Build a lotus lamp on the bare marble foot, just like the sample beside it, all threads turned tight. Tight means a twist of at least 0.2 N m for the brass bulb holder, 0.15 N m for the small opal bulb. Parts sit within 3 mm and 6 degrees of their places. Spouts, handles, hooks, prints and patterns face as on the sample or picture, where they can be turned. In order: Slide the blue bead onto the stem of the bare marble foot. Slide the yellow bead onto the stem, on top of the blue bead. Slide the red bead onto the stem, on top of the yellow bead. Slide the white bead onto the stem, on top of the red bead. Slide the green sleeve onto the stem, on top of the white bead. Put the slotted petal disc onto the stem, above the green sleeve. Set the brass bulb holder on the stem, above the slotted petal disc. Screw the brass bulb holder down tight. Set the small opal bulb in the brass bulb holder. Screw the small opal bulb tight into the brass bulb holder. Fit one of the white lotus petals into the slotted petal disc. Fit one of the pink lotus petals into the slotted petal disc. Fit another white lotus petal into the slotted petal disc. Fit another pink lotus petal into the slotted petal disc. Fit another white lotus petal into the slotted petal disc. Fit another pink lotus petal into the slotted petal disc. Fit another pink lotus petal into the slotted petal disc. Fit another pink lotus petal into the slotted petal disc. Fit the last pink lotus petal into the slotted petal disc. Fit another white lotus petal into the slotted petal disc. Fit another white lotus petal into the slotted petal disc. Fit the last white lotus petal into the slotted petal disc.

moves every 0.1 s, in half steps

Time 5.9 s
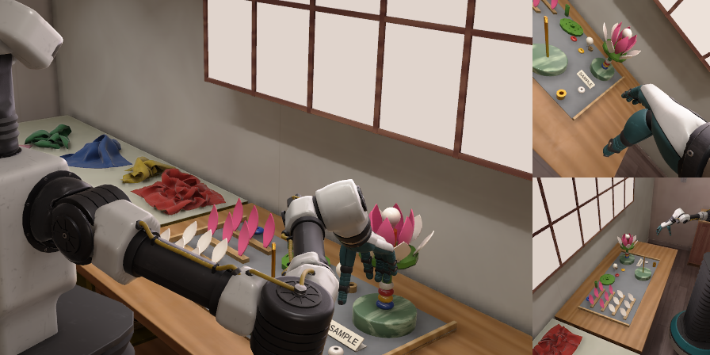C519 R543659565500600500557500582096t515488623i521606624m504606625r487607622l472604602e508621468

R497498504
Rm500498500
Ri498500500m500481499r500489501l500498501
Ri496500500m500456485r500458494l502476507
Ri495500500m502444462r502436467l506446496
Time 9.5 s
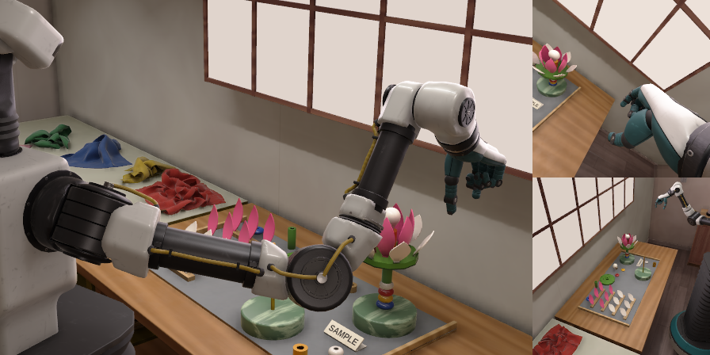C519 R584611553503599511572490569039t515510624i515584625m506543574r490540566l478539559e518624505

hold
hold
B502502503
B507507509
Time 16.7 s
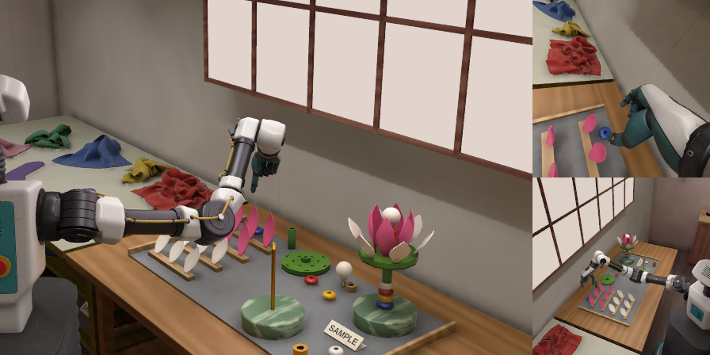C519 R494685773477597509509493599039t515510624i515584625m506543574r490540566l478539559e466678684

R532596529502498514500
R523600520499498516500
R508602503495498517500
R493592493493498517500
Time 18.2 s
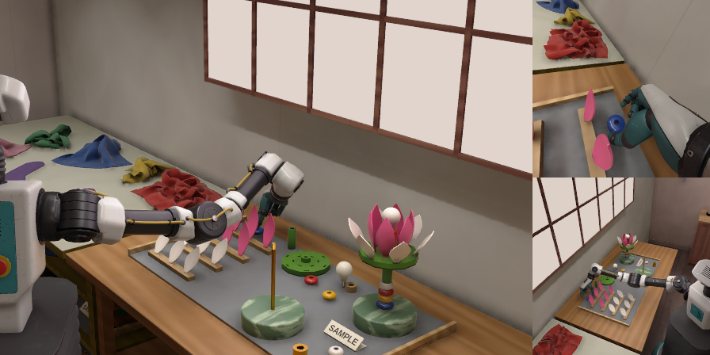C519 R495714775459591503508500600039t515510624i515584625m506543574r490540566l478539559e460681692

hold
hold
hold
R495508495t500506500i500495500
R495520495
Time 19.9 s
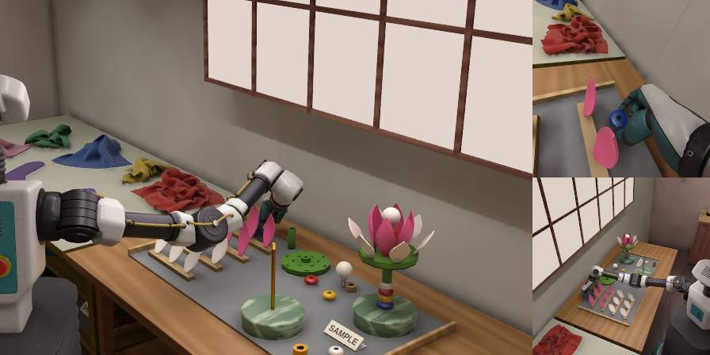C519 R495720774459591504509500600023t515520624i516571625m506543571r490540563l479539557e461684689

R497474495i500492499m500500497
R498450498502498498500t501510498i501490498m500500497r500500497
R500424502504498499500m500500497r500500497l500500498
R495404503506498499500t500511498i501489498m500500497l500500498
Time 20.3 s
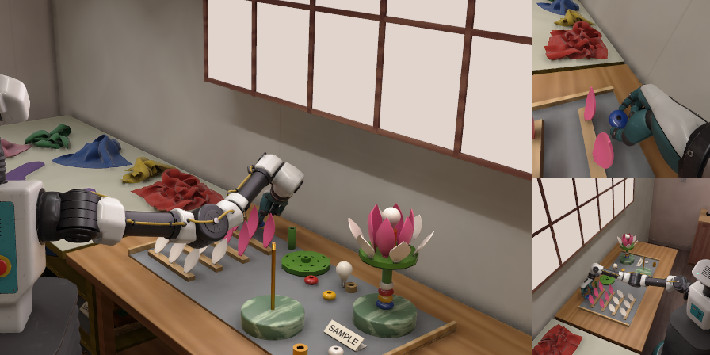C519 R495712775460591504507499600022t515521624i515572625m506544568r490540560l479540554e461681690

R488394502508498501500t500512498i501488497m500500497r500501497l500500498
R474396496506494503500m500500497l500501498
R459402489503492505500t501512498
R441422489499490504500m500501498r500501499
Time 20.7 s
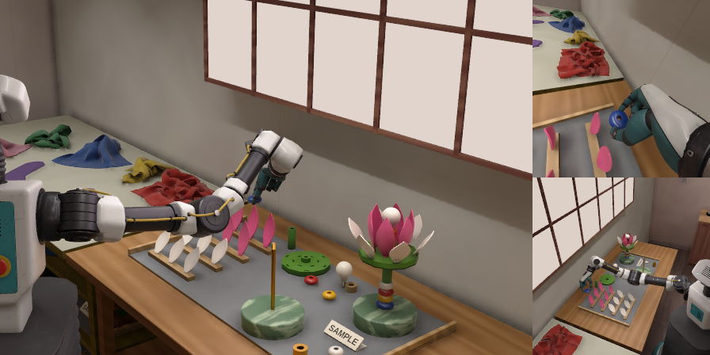C519 R492693775458591506504495600022t514521624i515571625m506544564r490541557l478541552e462676691

R427444488497488504500
R427468490495488503500
R438482492495490503500r499501499l500501499
R460490494498494502500
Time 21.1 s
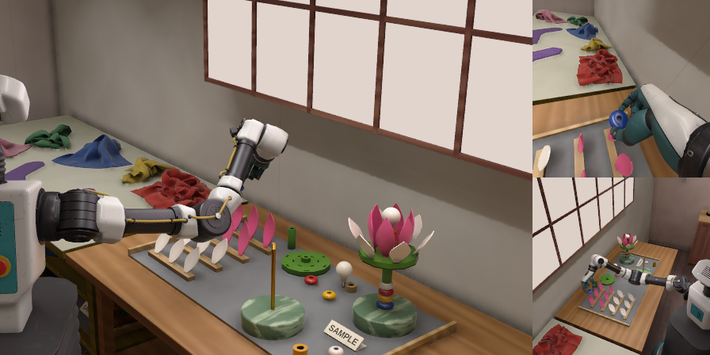C519 R479685774456590501497498600022t514521624i515571625m506545563r490542557l478541551e463678688

hold
hold
hold
R496496497
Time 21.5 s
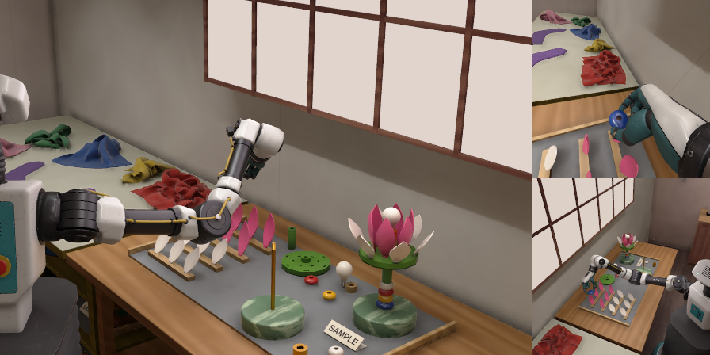C519 R477685774456590500496498600022t514521624i515571625m506545563r490542556l478542551e463679688

R496496497
B501501495
B502504486
B503506476
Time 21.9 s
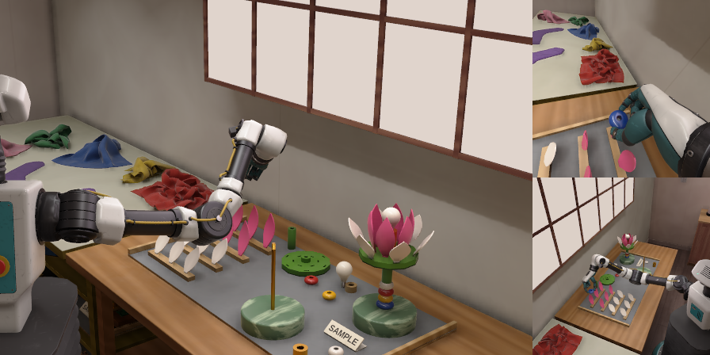C519 R480685771456590501499498600022t514521624i515571625m506545563r490542556l478542551e463679686

B505509467
B506511458
B507513449
B509515441
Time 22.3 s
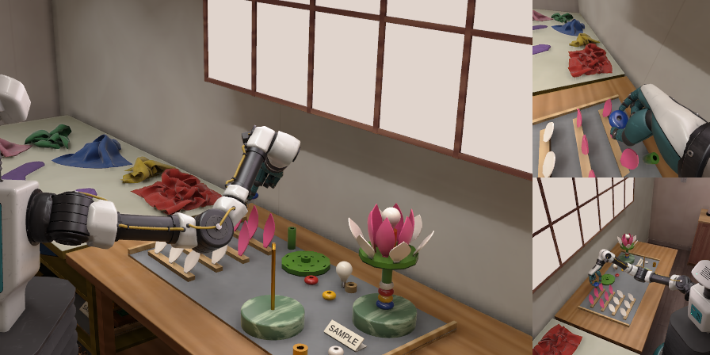C519 R493685755457590507512498599022t514521624i515571625m506545563r490542556l478542551e465679674

B510517435
B511518430
B511519425
B512520421
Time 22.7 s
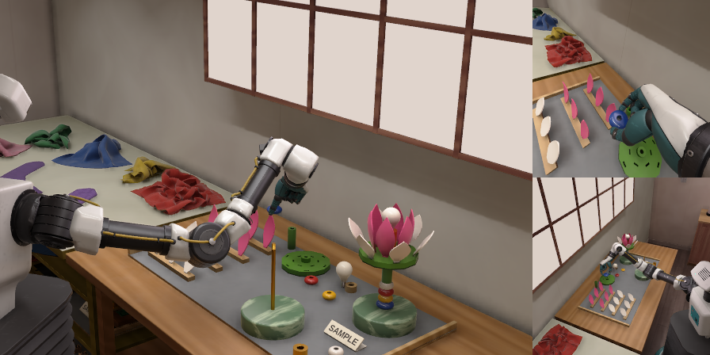C519 R509685726459590516533498594022t514521624i515571625m506545563r490542556l478542551e465679654

B512521419
B513521419
B513521418
B512520421
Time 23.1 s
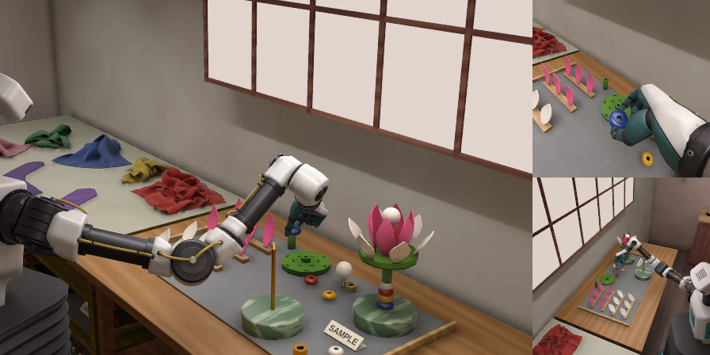C519 R519685690464590526555498584022t514521624i515571625m506545563r490542556l478542551e459679631

B511519424
B511518427
B511517432
B509516439
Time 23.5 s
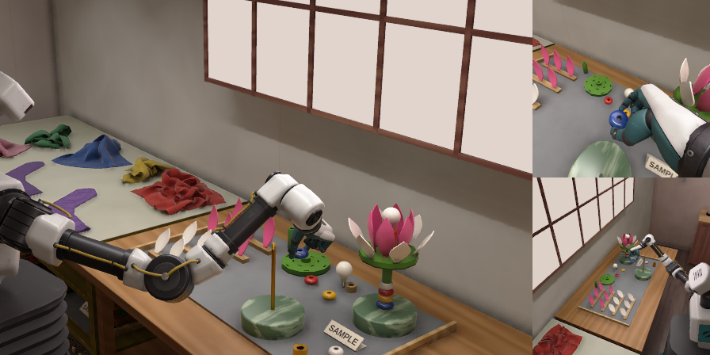C519 R521685657471590533571498570022t514521624i515571625m506545563r490542556l478542551e450679612

B508514446
B507512454
B505510462
B504507472
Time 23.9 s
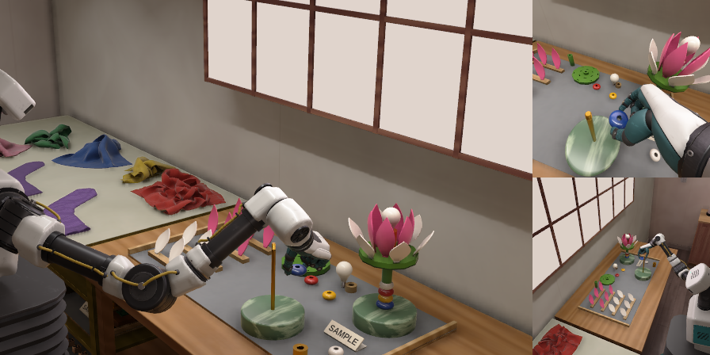C519 R519685637475590536580498560022t514521624i515571625m506545563r490542556l478542551e441679600

B503505482
B501502492
hold
hold
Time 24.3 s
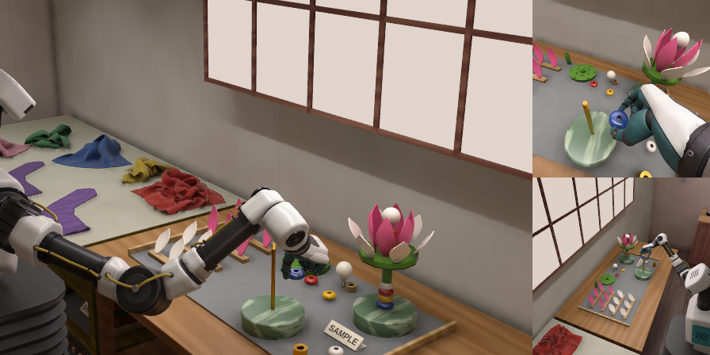C519 R518685634476590537581498558022t514521624i515571625m506545563r490542556l478542551e439679598

hold
hold
R493482503
R489466502
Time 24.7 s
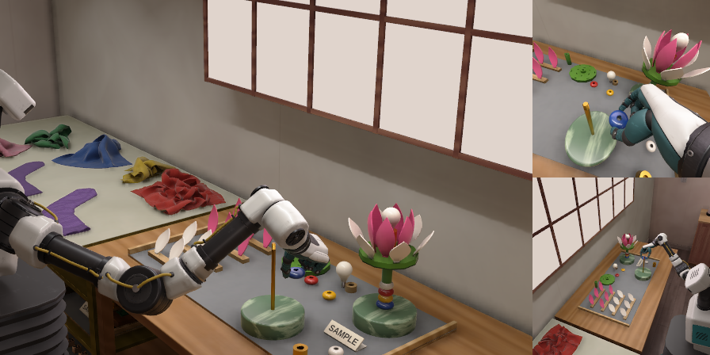C519 R518683634476590537581498558022t514521624i515571625m506545563r490542556l478542551e439679598

R486442502500498498500
R479424503501496496500
R472414510
R467420517500496498500
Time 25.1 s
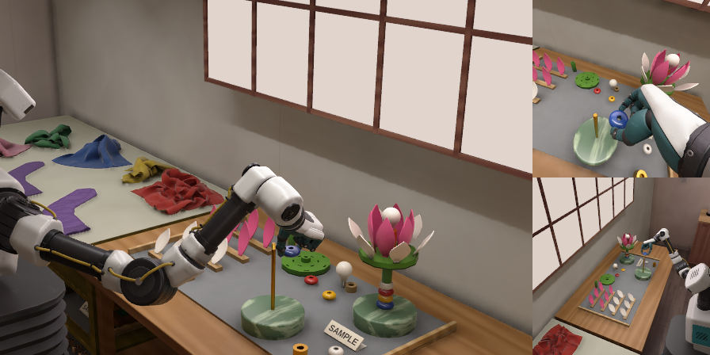C519 R514670635477590537580496560022t514521624i515571625m506545563r490542556l478542551e441674600

R459442528498494500500
R456468536494490501500
R460492534493492503500
R471504528493494503500
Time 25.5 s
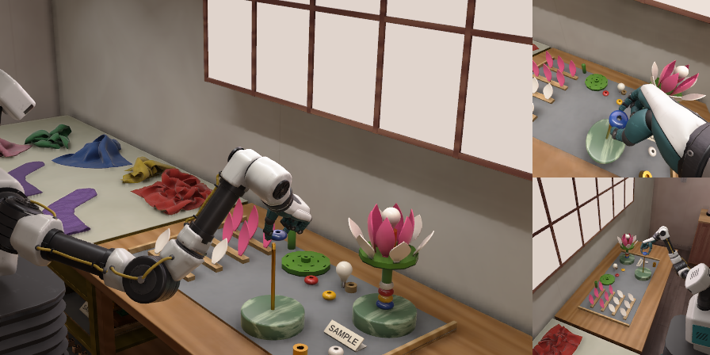C519 R507665641474591532577499564022t514521624i515571625m506545563r490542556l478542551e442674602

R484506514
R491500507
hold
hold
hold
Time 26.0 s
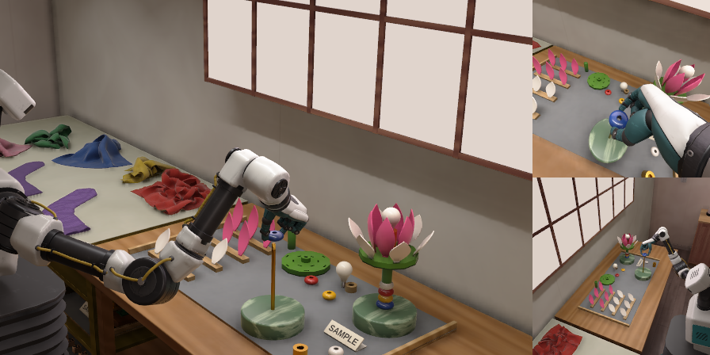C519 R506666643474591531576500564022t514521624i515571625m506545563r490542556l478542551e442675602

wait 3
R498498500
hold
R498496500
hold
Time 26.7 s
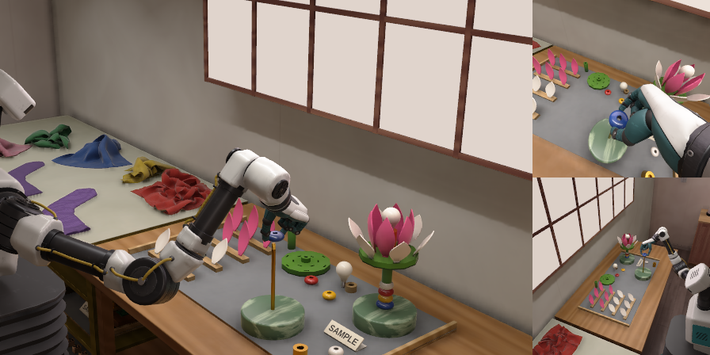C519 R506666642474591531576500564022t514521624i515571625m506545563r490542556l478542551e442675602

hold
hold
R493504503
R491512505
R493518503
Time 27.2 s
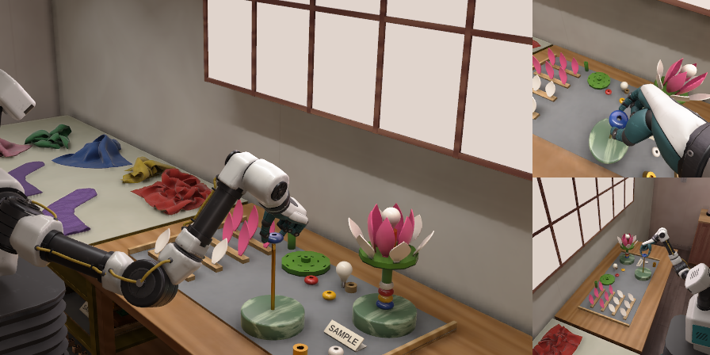C519 R506668643474591531576500564022t514521624i515571625m506545563r490542556l478542551e441676601

R496522501
R496540501
R496560499
R496578499
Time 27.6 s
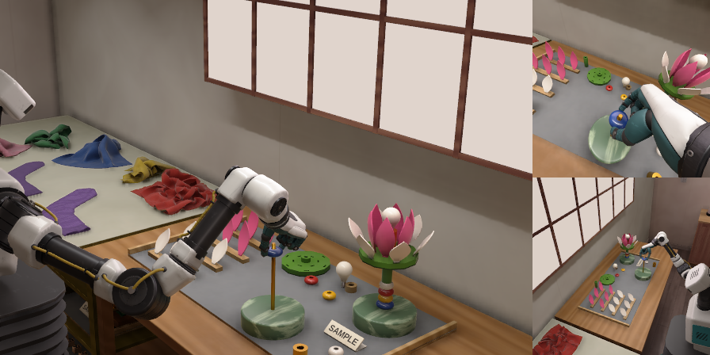C519 R506678643474591531576500564022t514521624i515571625m506545563r490542556l478542551e438679595

R498584500
R496588499
R496590499
R496590499
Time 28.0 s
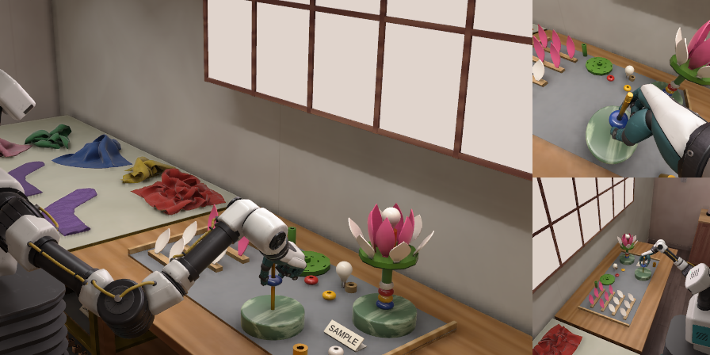C519 R505696643473591531576500565022t514521624i515570625m506545563r490542556l478542551e431682586

R498586500
R498572500
R496554501
R496528501
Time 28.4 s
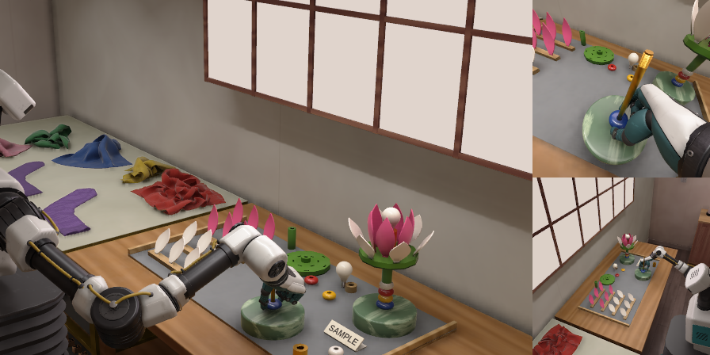C519 R506710643473591531576500564022t515521624i515570625m506545563r490542556l478542551e428686583

hold
hold
R498496500t501510499i501492499r500501500
R498494498t500503500i500497500
R506486491t500499500i500501500r500499500
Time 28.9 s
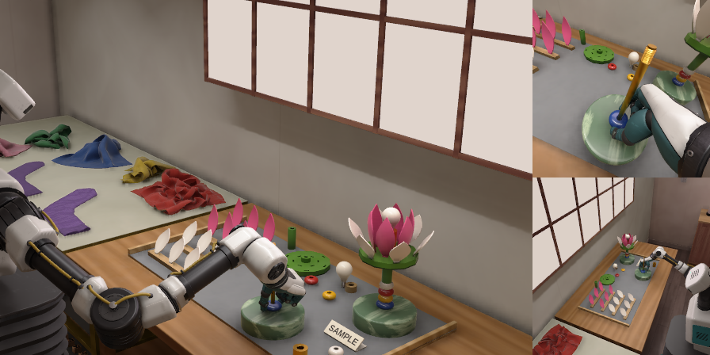C519 R506710643474591531576500565023t515520625i515571625m506545563r490543556l478542551e428686583

R513474482t500497500i500503500r500499500
R524464474498506502500t500494500i500505500
R531458472495514503500t500493500i500508500m500499505r500499504l500498504
R542466490493528507500i500507500m500498507l500499503
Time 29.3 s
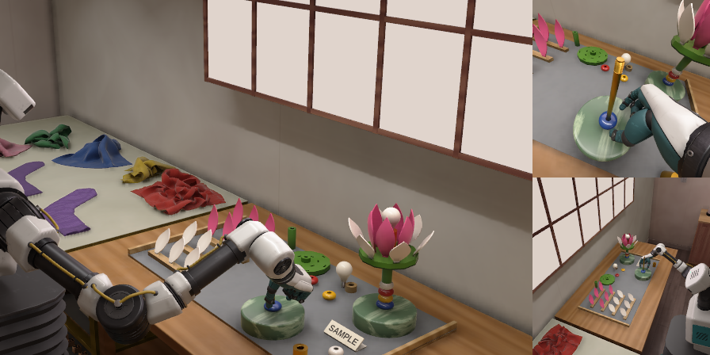C519 R510705638474591531579502561030t515516625i515576625m506544564r490541557l478541551e431686587

R551476512491542509500m500499509r500499507l501498506
R554484533490552511500m500500506l501499502
R552486543491554509500m500501504r500500504l501498503
R547486550491554507500r500500502l501499503
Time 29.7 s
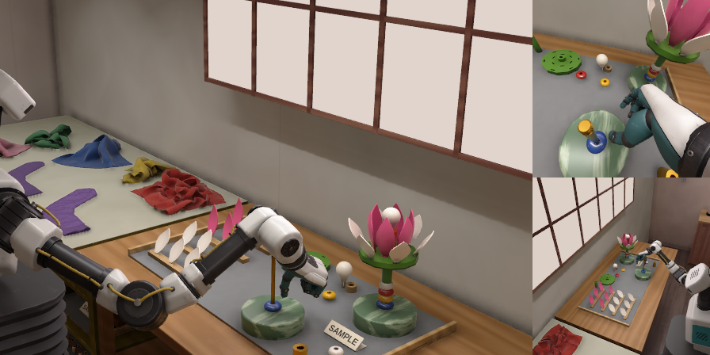C519 R521702643478591534594511534034t515513624i515580625m506543573r490540563l479539556e438690605

R544488554491556507500r500500502
R541492559491558507500m500500501r500500502
R537498561491560503500l500500501
R533508562492562499500
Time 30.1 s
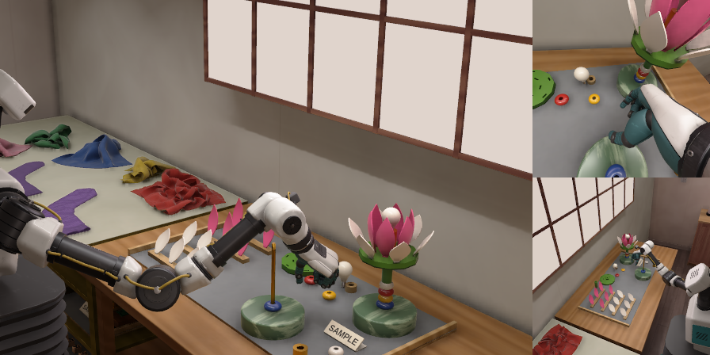C519 R530701654486592536599516496034t515513624i515580625m506544574r490540566l479539559e442691627

R531518562493566495500
R526528563496568489500
R521534562497570483500
R515540557497568479500
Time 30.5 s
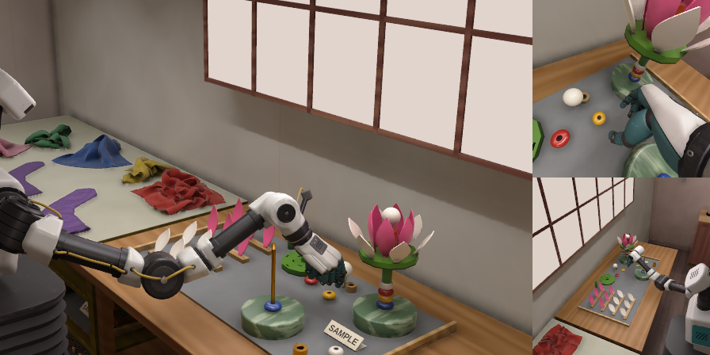C519 R537706665508594534587510453034t515513624i515580625m506544574r490540566l479538559e439693645

R510538550499562480500
R506532537499548482500
R502520523498532486500
R498508510499518492500
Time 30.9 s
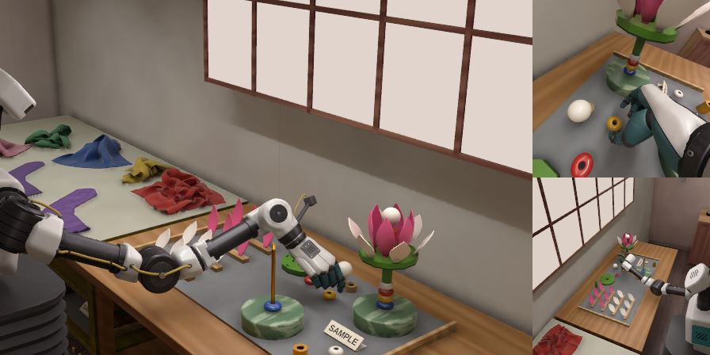C519 R540713673529592527567501426034t515513624i515580625m506544574r490540566l479538559e435695656

hold
hold
hold
R498506500t500505500i500495500
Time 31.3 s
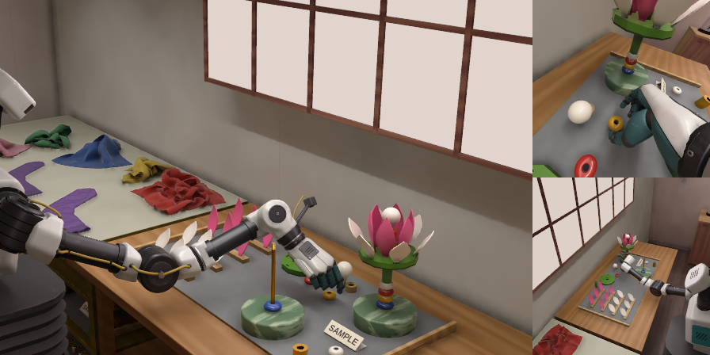C519 R540713673531591526565500424034t515513624i515580625m506544574r490540566l479538559e435696657

R498514502
R496522501t500505500i500495500
R496522501t500504500i500495500
R496518501t500504500
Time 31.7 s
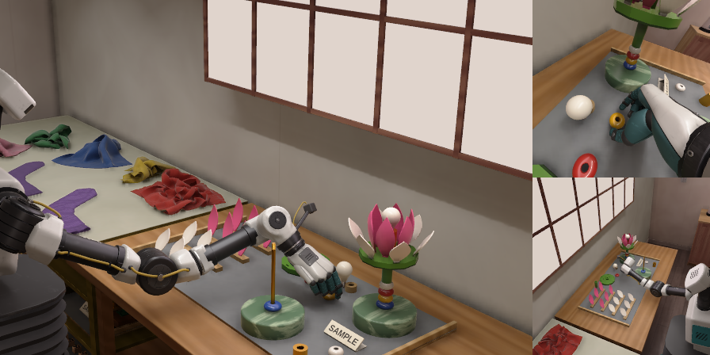C519 R540718673531591526565500424025t515519624i515574625m506544574r490540566l479538559e434697657

R498512502t500504500i500496500
Rt500504500i500496500
Rt500504500i500496500
Rt500504500i500496500
R496496499t500501500i500499500
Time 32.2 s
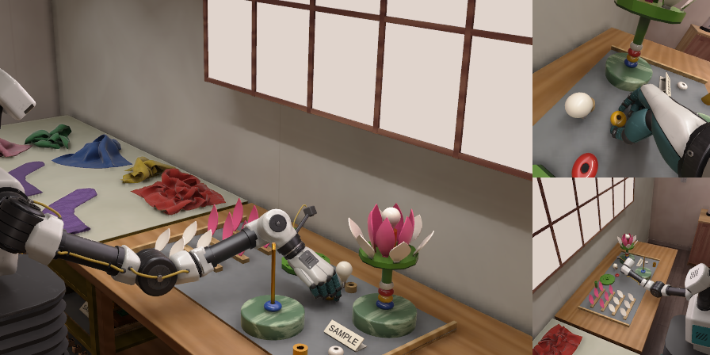C519 R540720673531591526565500424019t515523625i515570626m506544574r490540566l479538559e434698657

Rt500504499i500496499m500500499r500500499l500501500
Rt500508498i501492498m500500497r500500497l501501498
hold
R496488499t500509498i501491498m500500497r500500497l501501497
R496472499m500500497r500500497
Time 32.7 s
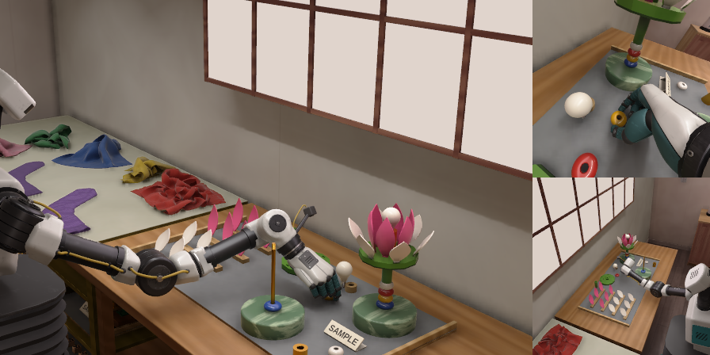C519 R540720673531591526565500424017t515524624i515569625m506544571r490540563l479540557e434698657

R494446497502492500500m500500497l500500498
R489424490502474502500t500504499i500495499m500500497r500500497l500500498
R479410476503454505500m500500497l500500498
R467404464503440507500t501504499r500501498l500501498
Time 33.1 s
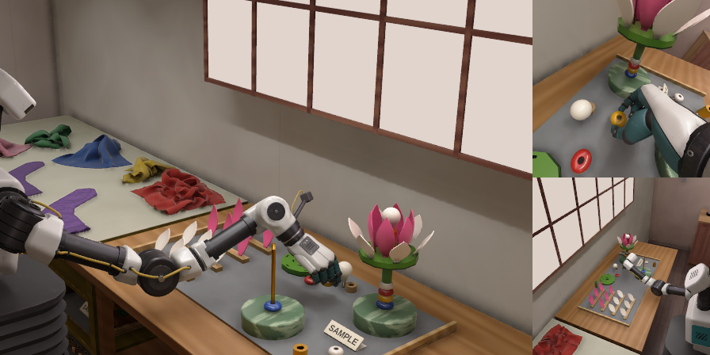C519 R538707672525591532576502435018t515524624i515569625m506544567r490540560l479540554e436697653

R458404457501434506500t501506499
R452404456499432504500t501507499i501494499
R450408458500434502500t500508499i501493499m500501499r500501499
R448410457500436502500t500509498i501491498m500501498r500501498l500501499
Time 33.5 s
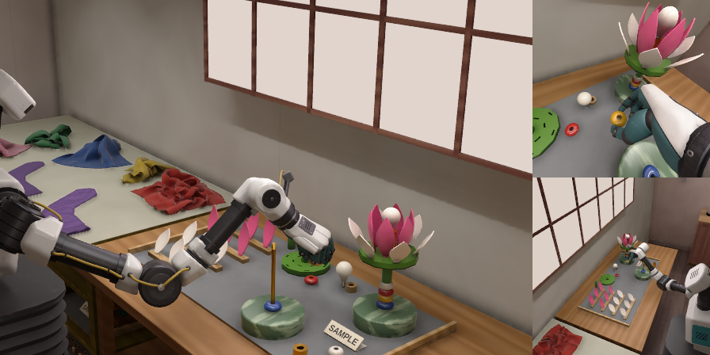C519 R529690664507592539596504473017t515524624i515569625m506544566r490541559l479541553e440694636

R446412457502436502500t501510498i502490498l500501498
R444412455502436500500t501511498i502489498m500501498r500501498
R443414452502434498500
R441418450504434499500
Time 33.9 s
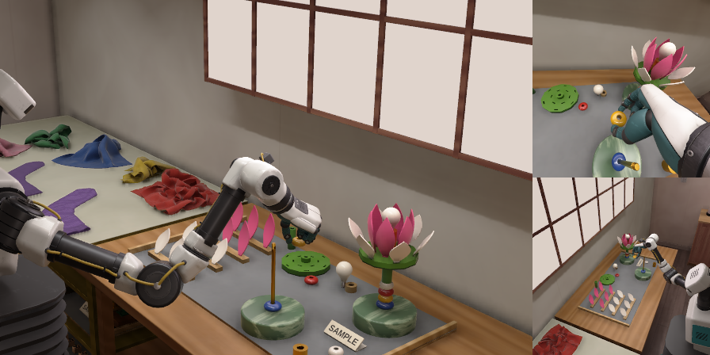C519 R519674655490592538599504516017t515525624i516568625m506545564r490543557l478542551e443685619

R441434448504434499500t501511498i501488497m500500499
R444456446505436497500
R455480454505444497500
R469496467505458497500
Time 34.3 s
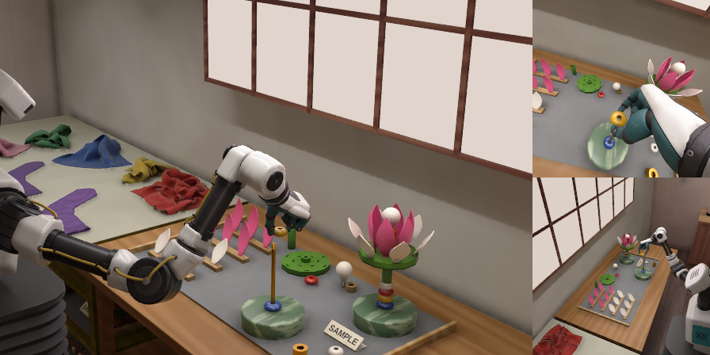C519 R508665645477592532583501555017t515524624i515568625m506545563r490543556l478542551e442676605

R482504483502474498500t501510498i501491498
R491502493t501506499i501494499
Rt500505499i500495499m500499502r500500501l500499501
R496496499502500500500m500499503r500499502l501499502
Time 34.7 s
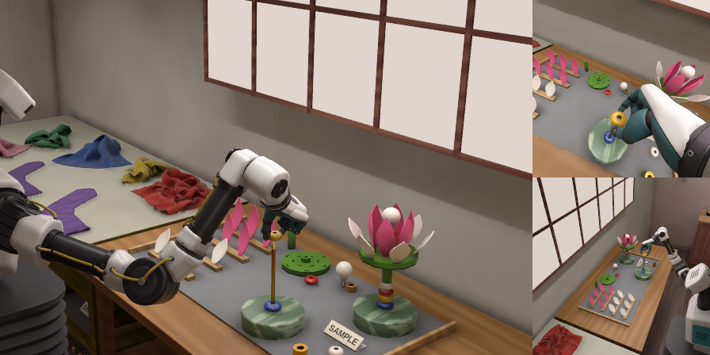C519 R506666643474592530576500565018t515524624i515569625m506545563r490543557l478542551e442675602

hold
R496496499500500500500i501495499m500500502
hold
hold
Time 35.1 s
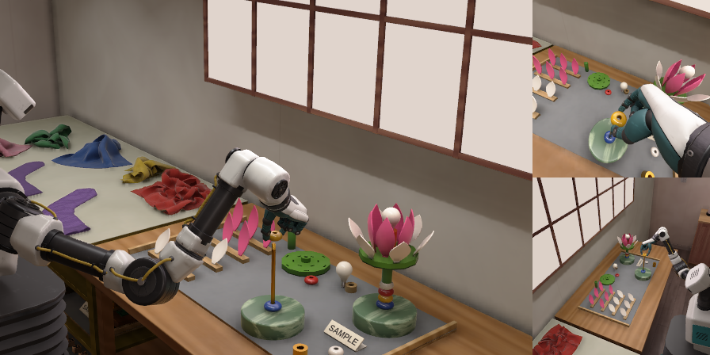C519 R506666643474591531576500565018t515524624i515569625m506544566r490542559l479541553e442675602

R495504503502500502500
R493510503
R494516501502500502500
R496520499
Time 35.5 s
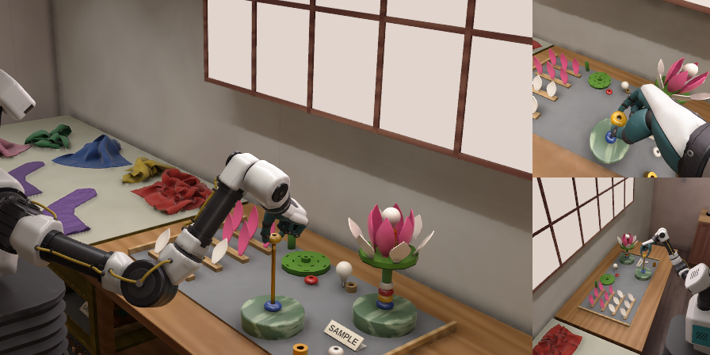C519 R505668643472591531576501565018t515524624i515569625m506544566r490542559l479541553e441676600

R496536499
R496552499
R496568499
R498578500
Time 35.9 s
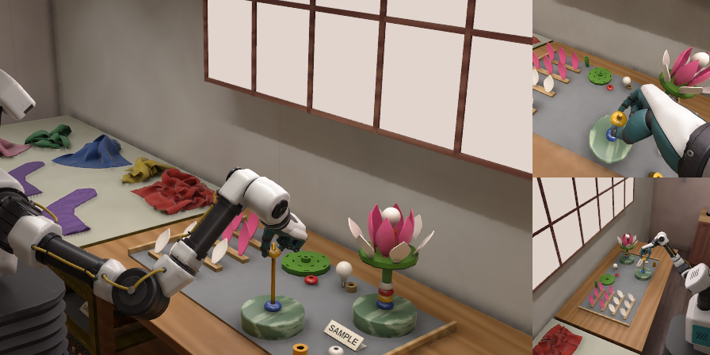C519 R505678643472591532576501565018t515524624i515569625m506544566r490542559l479541553e437680594

R498582502
R496584501
R496582499
R496580499
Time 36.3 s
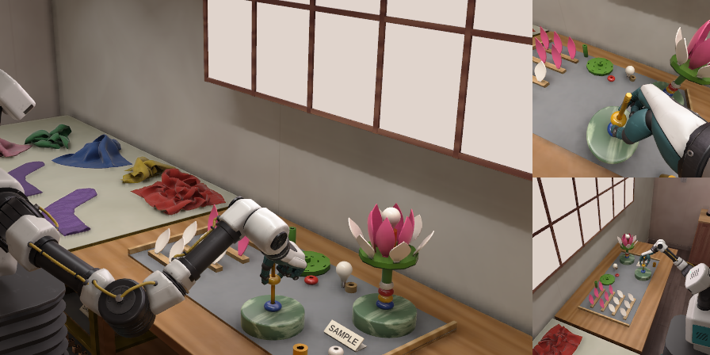C519 R505695643472591532576501565018t515524624i515569625m506544566r490542559l479541553e431683586

R498564500
R496546499
R496522501
hold
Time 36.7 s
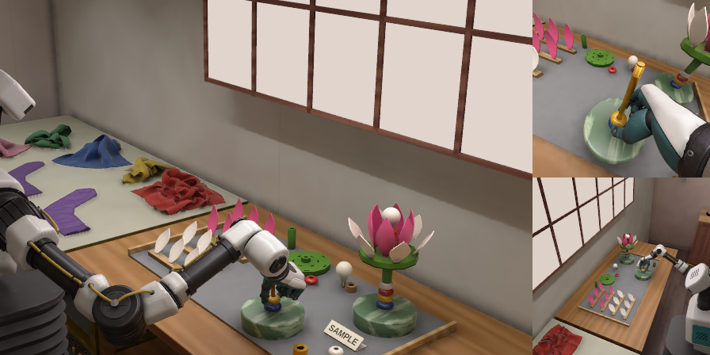C519 R505706643472591532576501565018t515524624i515569625m506544566r490542559l479541553e429685584

hold
R498498500
hold
hold
R496496501t500503500i500497500
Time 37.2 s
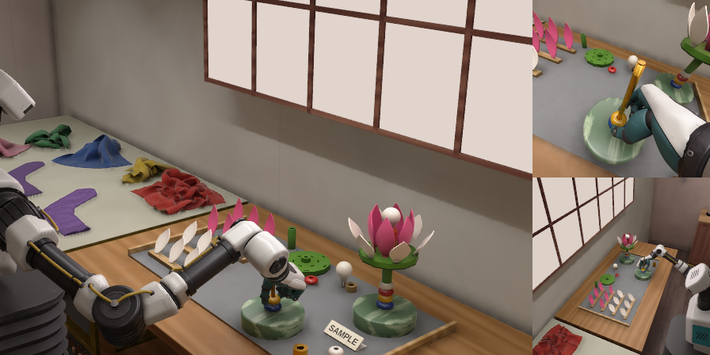C519 R506706643472591532576501565018t515524624i515569625m506544566r490542559l479541553e429685584

R498492500t500499500i500499500
R504482490t500498500i500502500
R515472480t500496500i500504500
R526462476t500490500i500511500m500500502r500500502l500500502
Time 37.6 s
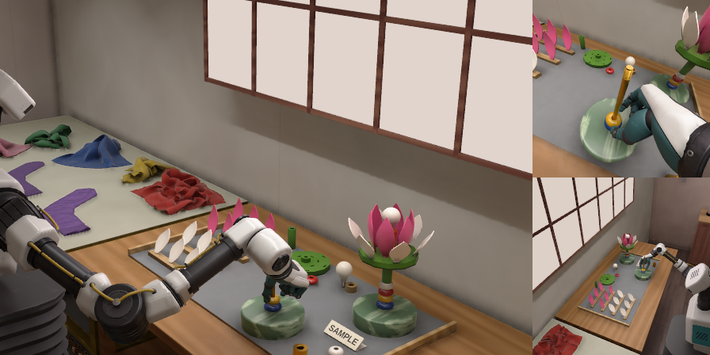C519 R508703640472591532576501565022t515521625i515572626m506544566r490542559l479541553e430685585

R535464485498502500500i500510500m500499505r500500503l500499502
R550474516498504500500m500500506r500500504
R562488554500508500500m500500505l500500502
R560498593497510504500m500500503l500500502
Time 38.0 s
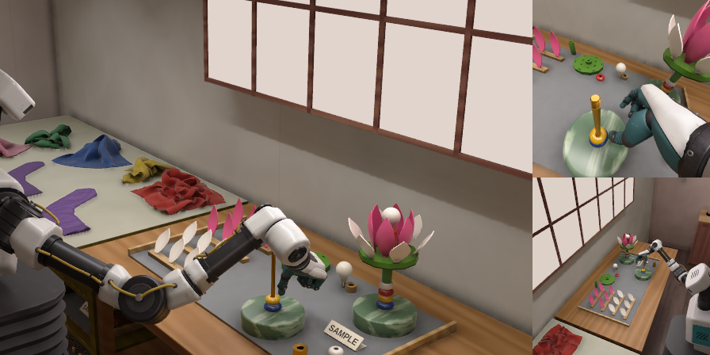C519 R519699645473590533578501562034t515513625i515580626m506544572r490542563l479540556e438686603

R547502613495512505500m500500502r500500502
R531502622495512505500l500500502
R523506621495512505500
R522518619499514504500r500499501l500500502
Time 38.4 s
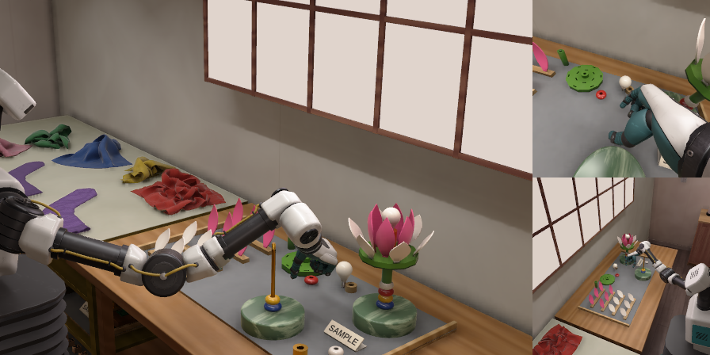C519 R526701668471590533583507556035t515513625i515580626m506544574r490542564l478540558e445683629

R520530617506516501500
R519542608512518500500r500499501
R515546598516518499500r500499501l501499501
R511544573517514497500
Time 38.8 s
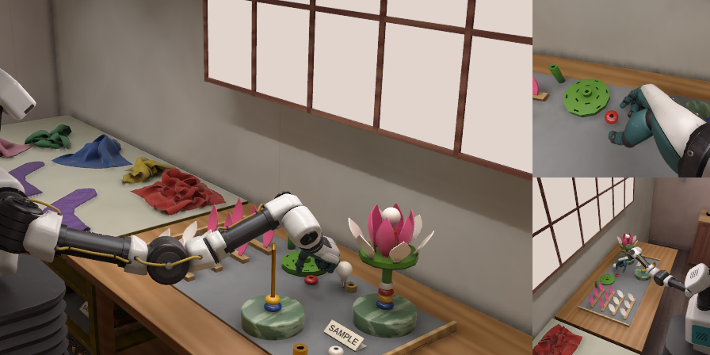C519 R530710689474587543588503547035t515513625i515580626m506544574r490540565l479539559e444683643

R505536545512512498500
R500518522
R499506508502504498500
R496498501
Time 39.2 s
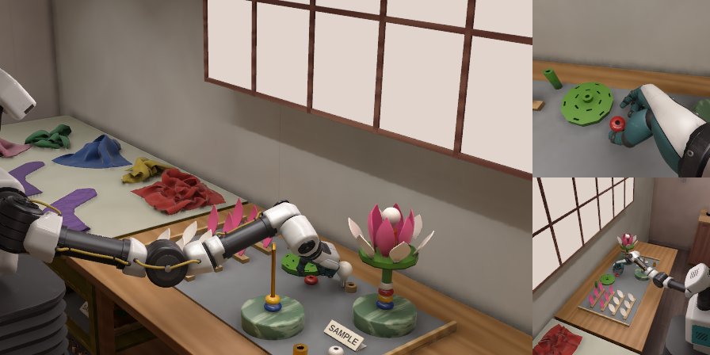C519 R531714694477585548590500543035t515513625i515580626m506544574r490540566l479539560e442686646

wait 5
R496494499
hold
hold
hold
R496504499t500505500i500495500
